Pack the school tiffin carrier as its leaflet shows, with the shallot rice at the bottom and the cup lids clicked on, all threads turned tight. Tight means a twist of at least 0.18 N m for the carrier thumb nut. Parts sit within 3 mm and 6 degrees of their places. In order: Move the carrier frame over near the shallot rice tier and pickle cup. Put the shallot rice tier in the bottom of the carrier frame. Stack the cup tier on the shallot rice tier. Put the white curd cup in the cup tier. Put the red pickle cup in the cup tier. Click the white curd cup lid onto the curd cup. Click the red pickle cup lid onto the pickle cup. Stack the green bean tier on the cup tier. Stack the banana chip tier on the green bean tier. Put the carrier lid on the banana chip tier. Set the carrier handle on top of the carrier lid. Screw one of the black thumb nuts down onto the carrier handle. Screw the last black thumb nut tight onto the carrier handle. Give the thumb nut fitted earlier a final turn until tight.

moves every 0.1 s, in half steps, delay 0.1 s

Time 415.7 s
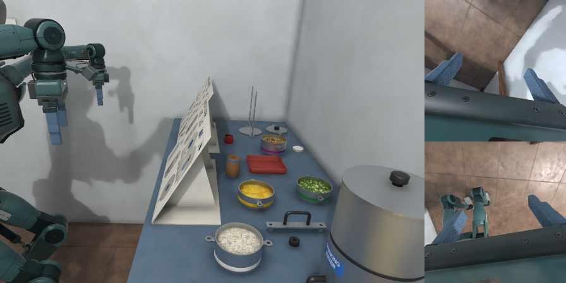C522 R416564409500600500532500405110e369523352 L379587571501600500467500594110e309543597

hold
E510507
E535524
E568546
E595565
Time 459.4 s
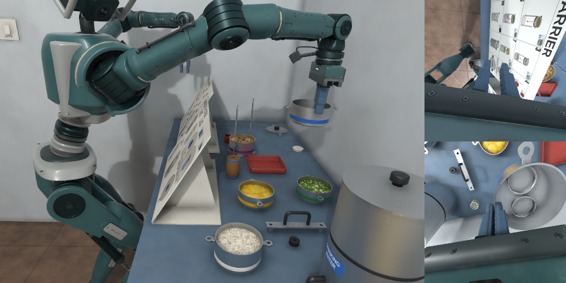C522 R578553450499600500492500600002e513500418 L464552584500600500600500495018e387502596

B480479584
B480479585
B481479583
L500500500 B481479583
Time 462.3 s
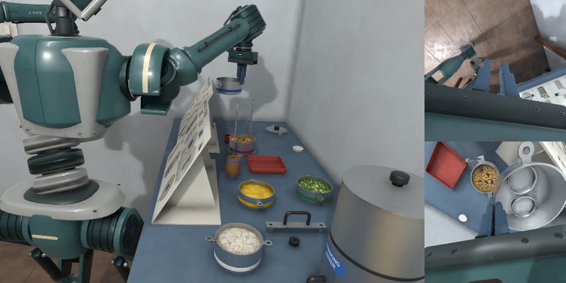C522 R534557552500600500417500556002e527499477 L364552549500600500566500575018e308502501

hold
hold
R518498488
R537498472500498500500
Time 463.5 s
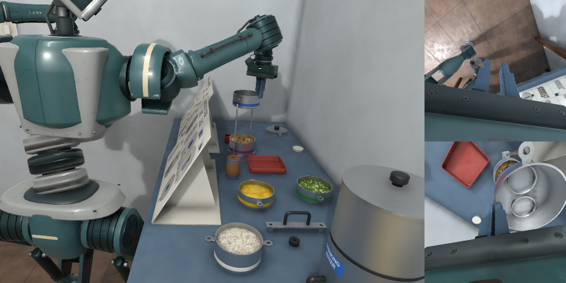C522 R553568537500600500416500555002e537505464 L364552549500600500566500575018e308502501

R500524500e506512502
R500520500
R498512499
R500504500500500500500
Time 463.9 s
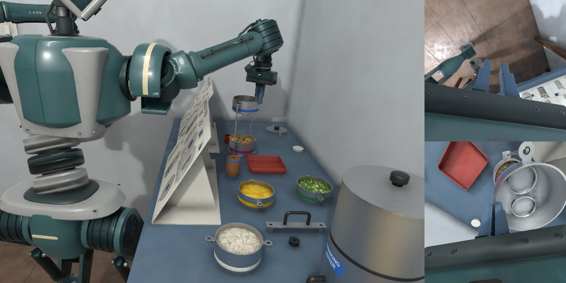C522 R553574537500600500416500555002e538508465 L364552549500600500566500575018e308502501

hold
hold
hold
R500520500
R500544500
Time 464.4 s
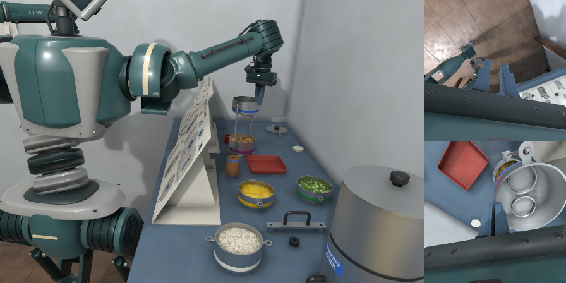C522 R553574537500600500416500555002e538508465 L364552549500600500566500575018e308502501

R500570500
R500582500
R500586500
R498578499
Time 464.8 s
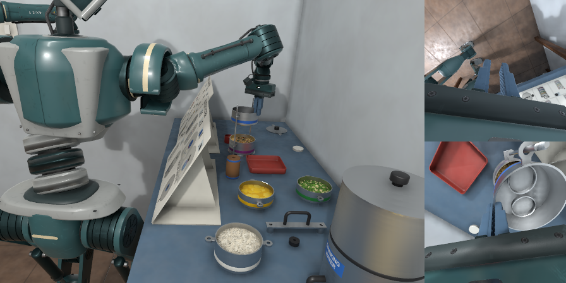C522 R553587537500600500416500555002e539512467 L364552549500600500566500575018e307502501

R498562499502502501500
R500544500
R500532500
R500524500
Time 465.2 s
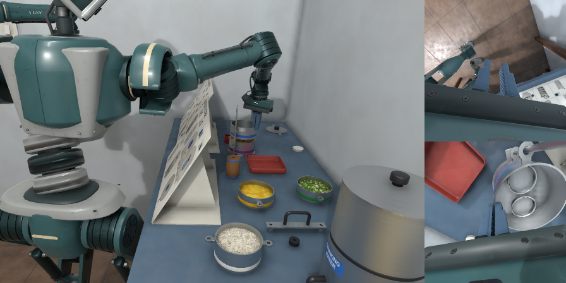C522 R553602537500600500417500555002e539517471 L364552549500600500566500575018e307502501

R499512502
R498502499499500502500
hold
hold
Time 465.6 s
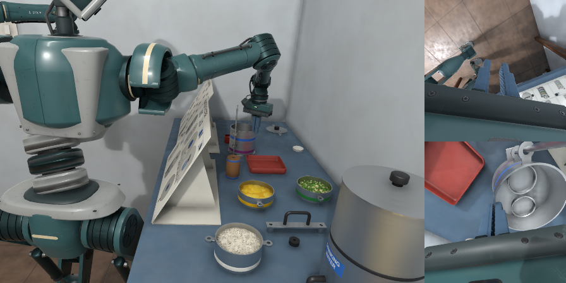C522 R552604537500600500417500555002e538517471 L364552549500600500566500575018e307502501

R500502500500500500516
hold
hold
R500500500
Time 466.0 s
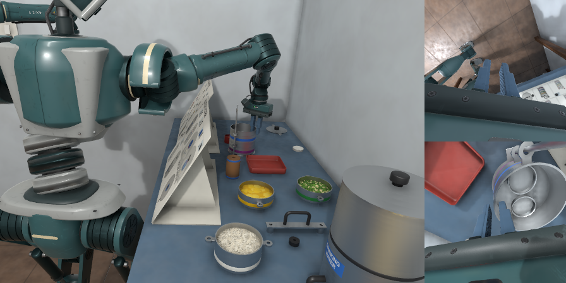C522 R552605537500600500417500555018e539517471 L364552549500600500566500575018e307502501

R500496500
R500476500e504498491
R500452500
R500430500
